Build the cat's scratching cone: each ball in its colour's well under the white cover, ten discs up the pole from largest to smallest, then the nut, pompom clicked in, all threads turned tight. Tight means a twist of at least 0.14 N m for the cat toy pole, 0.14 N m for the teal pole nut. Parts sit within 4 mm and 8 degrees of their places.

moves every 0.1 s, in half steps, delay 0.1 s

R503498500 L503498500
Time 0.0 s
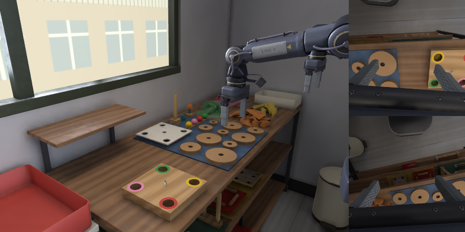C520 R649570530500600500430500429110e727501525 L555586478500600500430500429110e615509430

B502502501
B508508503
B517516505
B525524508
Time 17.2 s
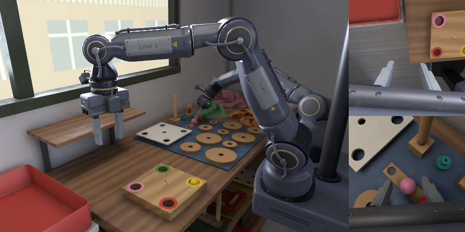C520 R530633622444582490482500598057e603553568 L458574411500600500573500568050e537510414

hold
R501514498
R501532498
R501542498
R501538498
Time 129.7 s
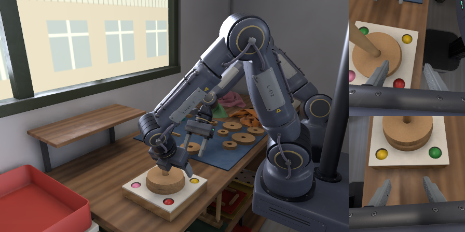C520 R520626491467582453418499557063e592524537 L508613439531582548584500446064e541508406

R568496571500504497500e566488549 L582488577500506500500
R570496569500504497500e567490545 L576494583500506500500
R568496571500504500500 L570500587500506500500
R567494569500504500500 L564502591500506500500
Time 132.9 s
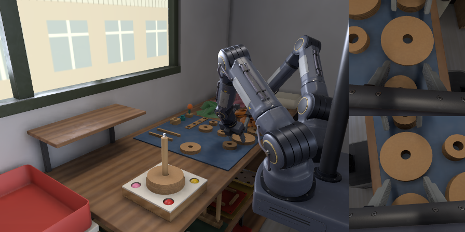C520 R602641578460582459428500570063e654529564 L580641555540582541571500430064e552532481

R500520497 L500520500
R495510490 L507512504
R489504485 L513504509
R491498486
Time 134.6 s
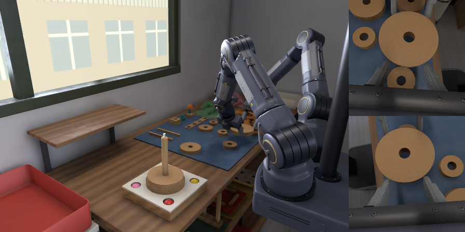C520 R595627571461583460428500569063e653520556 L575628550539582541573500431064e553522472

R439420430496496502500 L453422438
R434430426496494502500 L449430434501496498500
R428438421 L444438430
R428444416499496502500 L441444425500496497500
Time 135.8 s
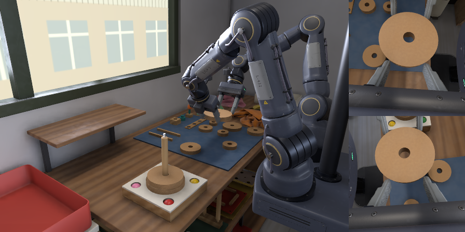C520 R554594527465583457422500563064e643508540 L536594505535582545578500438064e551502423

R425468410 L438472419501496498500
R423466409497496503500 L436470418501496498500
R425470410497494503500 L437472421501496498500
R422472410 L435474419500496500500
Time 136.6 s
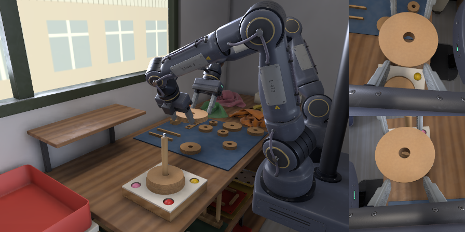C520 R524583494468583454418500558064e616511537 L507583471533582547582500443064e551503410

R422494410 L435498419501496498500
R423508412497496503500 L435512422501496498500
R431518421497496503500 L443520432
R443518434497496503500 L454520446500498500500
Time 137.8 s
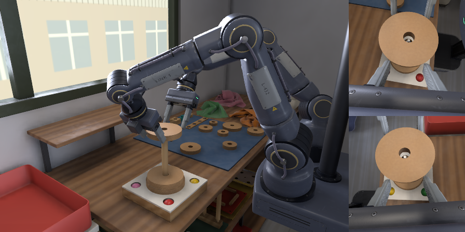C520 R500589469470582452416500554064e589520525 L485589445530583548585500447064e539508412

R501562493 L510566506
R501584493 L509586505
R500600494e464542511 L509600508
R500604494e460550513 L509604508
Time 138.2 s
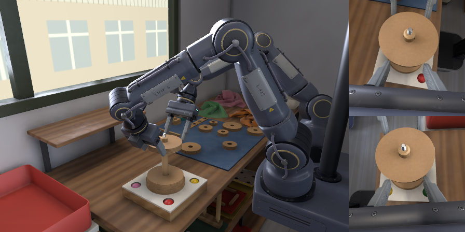C520 R500602469470582452416500554063e585524526 L485601445530583548585500447064e534511415

R500596494 L509598508
R500578494 L510582506e455538521
R500554494 L510556506
R500534494 L510536506
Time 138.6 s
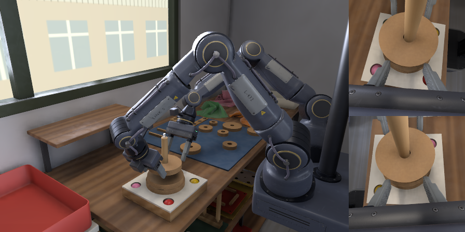C520 R500621469470582452416500554063e579533528 L485621445530582548585500447064e524518418

R500514494 L509516508
hold
hold
hold
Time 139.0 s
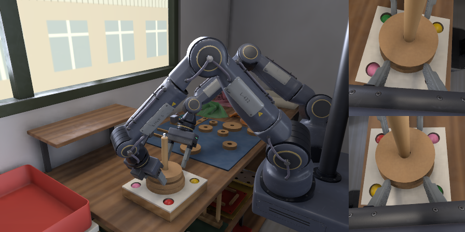C520 R501626469470582452416500554064e577535528 L485626445530583548585500447064e522521419

R504496501 L504500498
R508494509 L499496492
R512482516 L495484485
R517470523 L492472482
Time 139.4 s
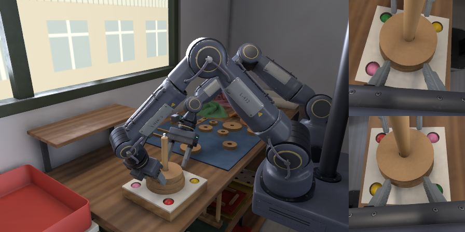C520 R501626470469582452416500554063e578535529 L485626444531582548584500446064e522521419

R527470539 L492470485499494502500
R535478560500502500540 L492476488496486502500
R546486578500502500540 L491478492492480503500
R556488591500502500540e560488565 L489478491490474505500
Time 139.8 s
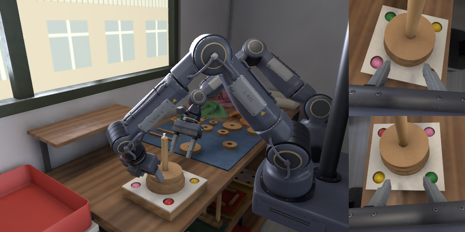C520 R507621480469582452416500555063e584531535 L482621441527583548588500452064e524519417

R560490598500502500540 L489476488490470505500
R560492598500502500540 L489478488489470504500
R560494595500502500531 L488478487488470505500
R562494599 L488478487488468505486
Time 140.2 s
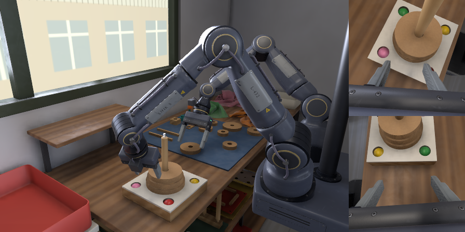C520 R519619499468582453417500556100e598528547 L479616439515587546596499471064e529514417

R562494597 L489478488487468502500
R562494597498502499500e572500542 L489480488487470502500
R562494597e572502536 L489480488487470502500
R562494597501502498500e570502529 L491478486489470501500
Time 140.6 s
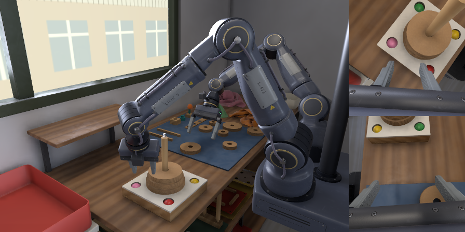C520 R531618520467582453418500557110e613526556 L477612436503592540600500493050e536510416

R560496595501502498500 L491476486487470499500
R560498598500504500500 L489476485487470499500
R560502598 L489476485487468499500
R562506597500502500500 L489476482489468498500
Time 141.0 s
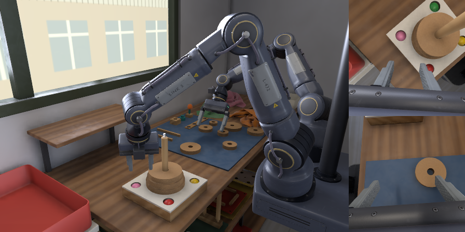C520 R543617540466582454419500559110e627527561 L474608433496595532599500514050e540507417

R560510595 L489474482489470498500
R562512597501502498500e545516518 L487474481487470497500
R562516597500504500500 L489470479487470497500
R560520595 L487468478488470495500
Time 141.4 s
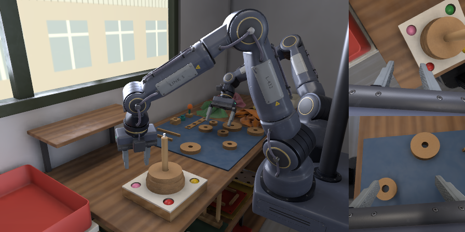C520 R556619559466582454420500560110e637529565 L472603430492597522593500536050e544506419

R559526594500502500500 L484462473488468495500
R557528590 L479460469490470494500
R559532594501502498500 L476452463490468494500
R557534590500504500500e519544527 L476446460491470492500
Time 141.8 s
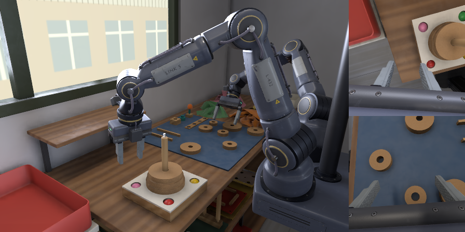C520 R568625579465582454421500561110e644534569 L468595425492599513584500555050e544505422

R557536593e518550529 L473440461489470491500
R559538591e513554527 L473440461491470492500
R556536588501502498500e507554525 L475442462491470492500
R557538587501504498500 L476442460491470492500
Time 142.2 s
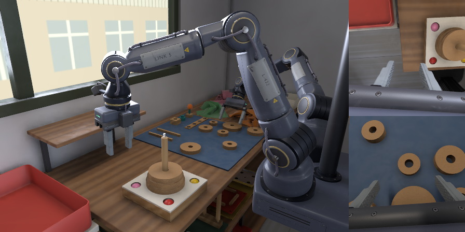C520 R579633598464582455422500562110e647543574 L462583417495600505569500572050e541507426

R546530572 L481454470494476492500
R536524556 L486466477497482495500
R519512530 L492482485498490496500
L498492493
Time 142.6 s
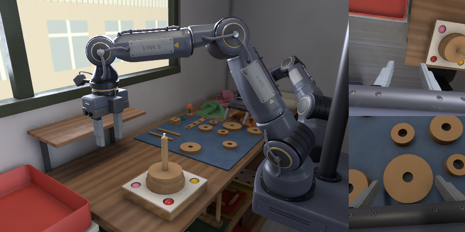C520 R588639612464582455423500563110e648554579 L458574411500600500557500582050e535511428

R500498500
hold
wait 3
L503500497
hold
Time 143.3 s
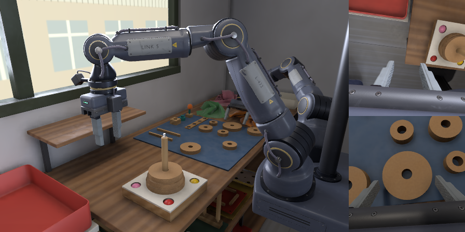C520 R588639612464582456423500564110e647555579 L458574411501600500557500582050e534512428

hold
hold
R501510498
R501522498
R501528498
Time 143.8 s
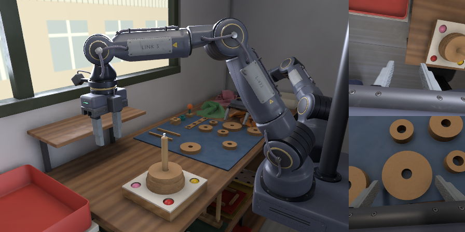C520 R588640612464582456423500564110e647555579 L458574411501600500557500582050e534512428

R500524497
R500516497 L501500498
R501506498
hold
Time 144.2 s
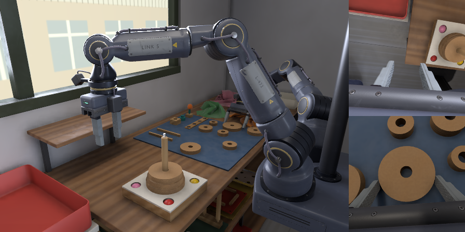C520 R588645612464582456423500563110e647558580 L458574411501600500557500582050e534512428

R501498498500500500494
hold
hold
hold
hold
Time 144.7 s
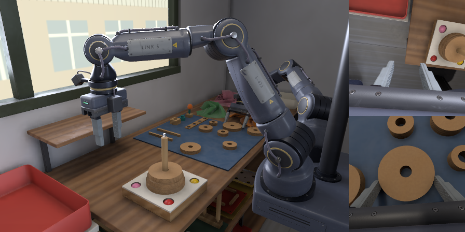C520 R588645612464582456423500563105e646559580 L458574411501600500557500582050e534512428

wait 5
R501480498
R500462494
R489450477
R476452452
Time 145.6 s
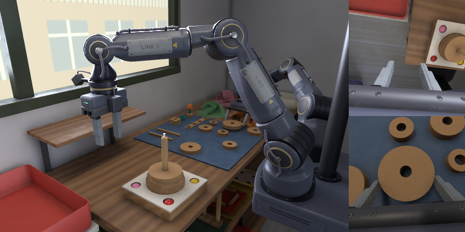C520 R588640612464582456423500564105e647556579 L458574411501600500557500582050e534512428

R461448429e508440475
R453446417e507438471
R453444411
R450442408
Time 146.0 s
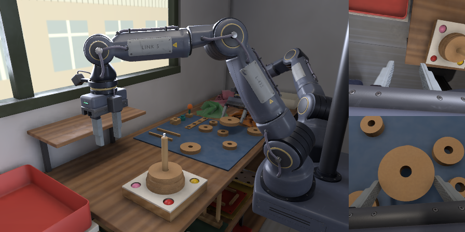C520 R580630597464582456423500564105e648545575 L458574411501600500557500582050e534511428

R451444410
R451446410
R450446411
R450446411e491458468
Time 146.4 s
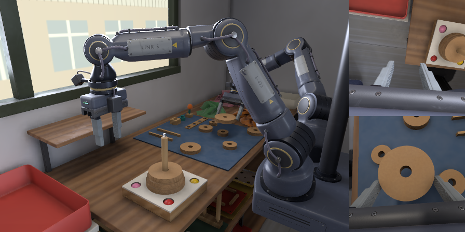C520 R570619579464582456423500564105e647532567 L458574411501600500557500582050e534511428

R451446410e491462468
R451448410e488466468
R450450408e484468470
R448450407e480470472
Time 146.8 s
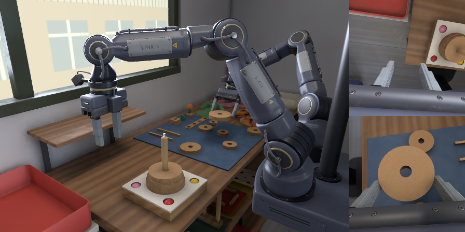C520 R559609561464582456423500564105e644524560 L458574411501600500557500582050e534512428

R450452408e478474473
R448452407e474478475
R448454407e473480476
R449456410e469484478
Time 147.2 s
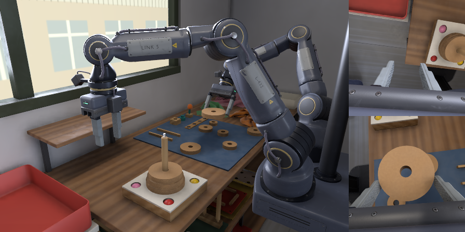C520 R548599542464582456423500564105e640518554 L458574411501600500557500582050e534512428

R449460410e466488481
R447460406e460490481 L503498500
R447462406e456490480
R446464407e452492479
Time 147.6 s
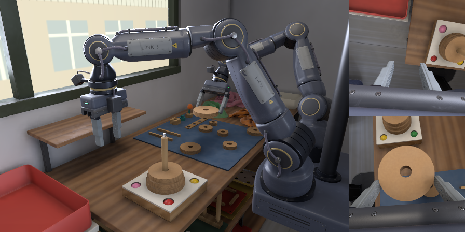C520 R537591523464582456423500563105e633515550 L458574411501600500557500582050e534512428

R446466407e448494478
R444466403e443496474
R444470403e438500470
R444472406e437502469
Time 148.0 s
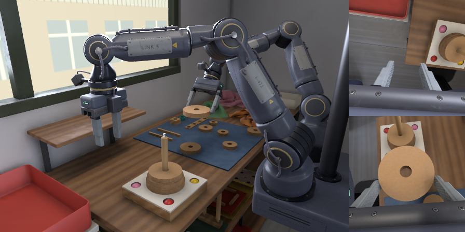C520 R525584504464582456423500563105e622513545 L458574411501600500557500582050e534511428

R444478406e434504463
R443482405e429506457
R443492405e427512452
R440498405e424516450
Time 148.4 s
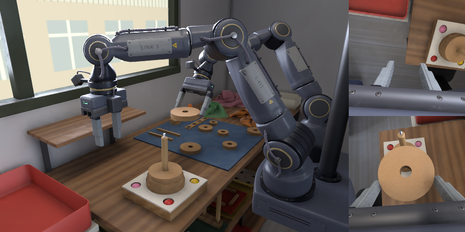C520 R513581485464582456423501563105e608514537 L458574411501600500557500582050e534512428

R440512410e424522447
R439520412e424528444
R450524427e437528450
R464518447e454524462
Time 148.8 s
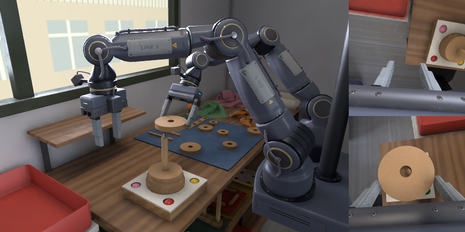C520 R500584466464582456423501563105e592518526 L458574411501600500557500582050e534511428

R481510473e476514479
R494502492e491506492
Re499502502
hold
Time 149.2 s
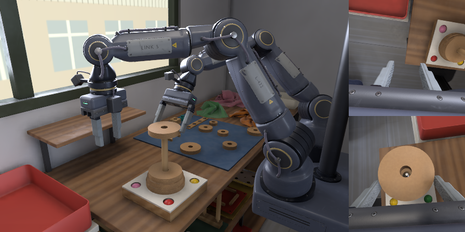C520 R496586461464582456423500563105e586521521 L458574411501600500557500582050e534511428

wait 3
R504498501
R506498502
hold
hold
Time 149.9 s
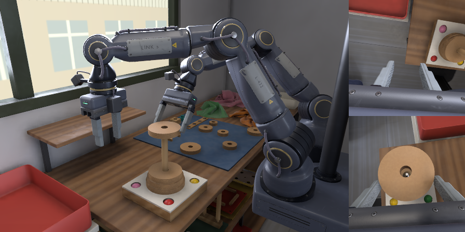C520 R496586461464582456423500563105e586521521 L458574411501600500557500582050e534511428

hold
R502512501
R502526501
R502536501
R502538501
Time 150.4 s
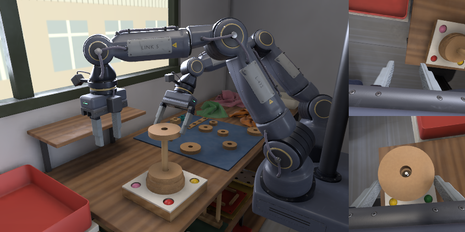C520 R496588461464582456423500563105e586522521 L458574411501600500557500582050e534511428

R502554501
R504574501
R504592501e471534506
R503594500e468540506
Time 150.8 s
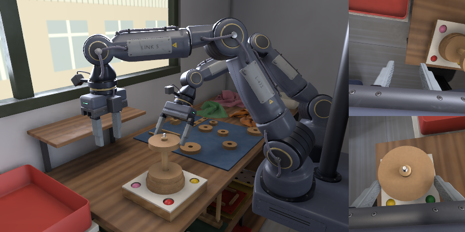C520 R496600461464582456423500563105e582525522 L458574411501600500557500582050e534511428

R503586500e469540505
R503570500e476532500
R503546500e484522500
R504530501e489516501
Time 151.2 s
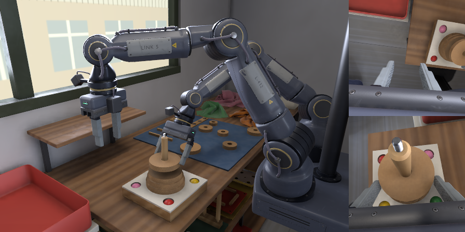C520 R496617461464582456423500563105e577533523 L458574411501600500557500582050e534511428

R502512501e494508500
Re497504500
R503498500
hold
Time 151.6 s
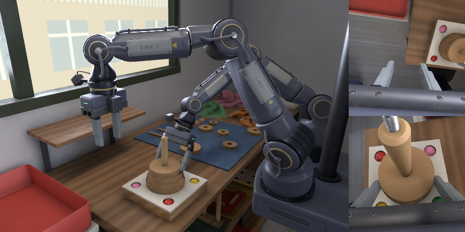C520 R496622461464582456423500563105e575535523 L458574411501600500557500582050e534511428

hold
hold
R503498500500500500505
hold
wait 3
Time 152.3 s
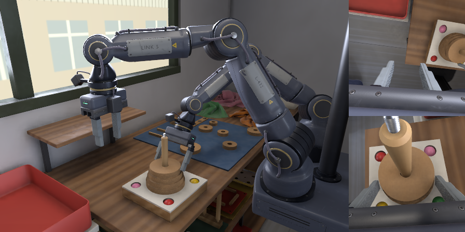C520 R496622461464582456423500563110e575534523 L458574411501600500557500582050e534511428

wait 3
R515490516
R526480534
R533480556
R534492570
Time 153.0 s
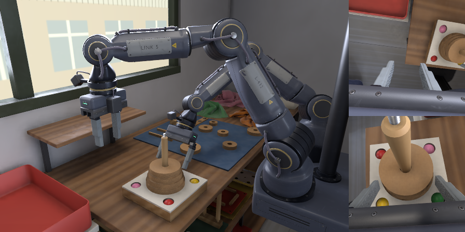C520 R498620464464582456423500564110e578532525 L458574411501600500557499582050e534511428

R533508587e536502568
R530516593e535512573
R531522599e536518574
R531524599e537520570
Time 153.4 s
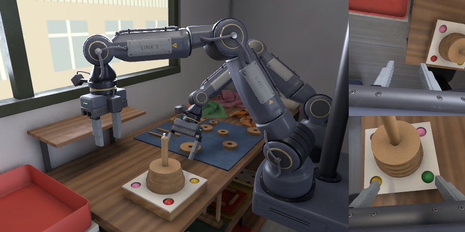C520 R505621481464582456423500564110e585532538 L458574411501600500557499582050e534512428

R529526600e539526568
R528526602e538528565
R528526599e540528561
R529528600e541530557
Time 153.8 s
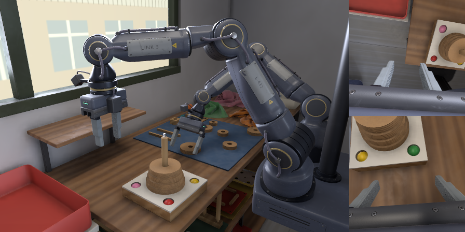C520 R510626501464582456423500563110e593536552 L458574411501600500557499582050e534512428

R528530599e540534554
R528530599e540536551
R526530597e537538546
R525532593
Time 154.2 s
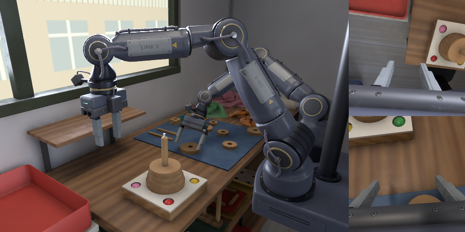C520 R516632521464582456423500563110e602543563 L458574411501600500557499582050e534511428

R521528579
R517522557
R509512529
R504504511
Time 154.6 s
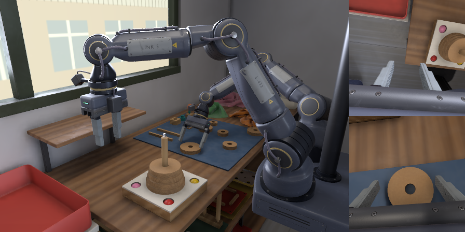C520 R520638537464582455423500563110e608549569 L458574411501600500557500582050e534511428

hold
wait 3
R501498498
hold
R501498498
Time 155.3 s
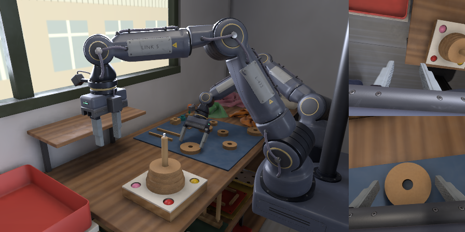C520 R520639539464582456423500563110e608550570 L458574411501600500557500582050e534511428

R501498498
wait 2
R501510498
R501522498
R501530498
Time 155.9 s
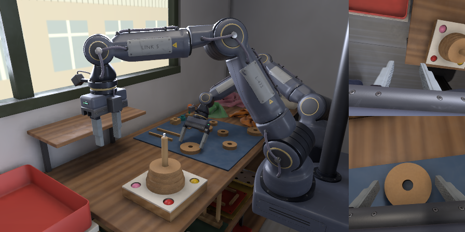C520 R520640539464582456423500564110e608550570 L458574411501600500557500582050e534511428

R501526498
R501516498
hold
hold
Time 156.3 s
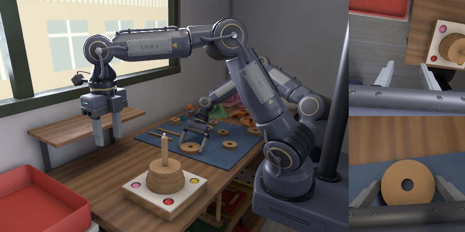C520 R520645538464582456423500563110e606553570 L458574411501600500557500582050e534511428

R502498501502500501486
hold
hold
hold
hold
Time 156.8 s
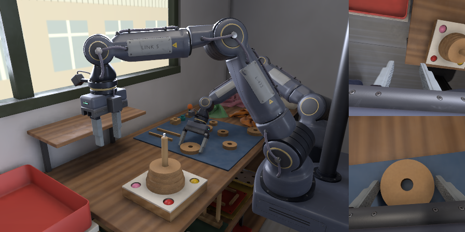C520 R520645539464582456423500563110e606553570 L458574411501600500557500582050e534511428

hold
hold
hold
R501478498
R501458493
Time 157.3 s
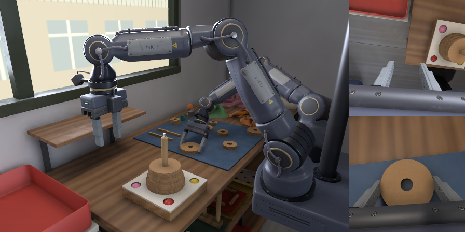C520 R520645539464582456423500563098e606553570 L458574411501600500557500582050e534511428

R494444473e501470487
R487440454
R481434433
R478428419
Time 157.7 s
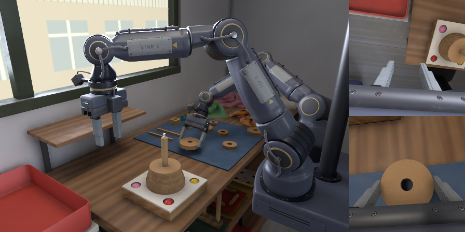C520 R518635534464582456423500564098e607547568 L458574411501600500557500582050e534511428

R476426415
R474424414
R476426415
R475428417e479466455
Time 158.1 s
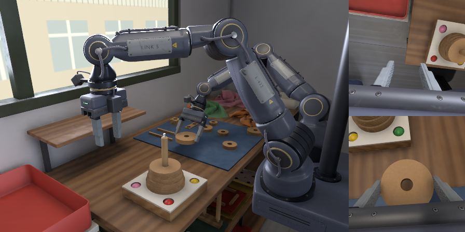C520 R513620517464582456423499563098e602535558 L458574411501600500557500582050e534511428

R475426417e480470456
R476424415
R476422415
R476424418
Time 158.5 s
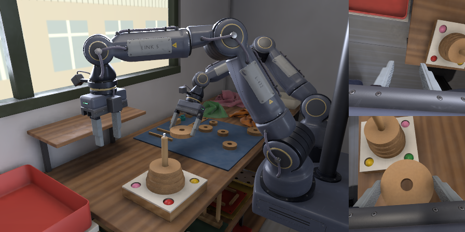C520 R507606500464582456423500563098e598528548 L458574411501600500557500582050e534511428

R473424418
R473424421
R472426414499500502500
R471440411e467496444
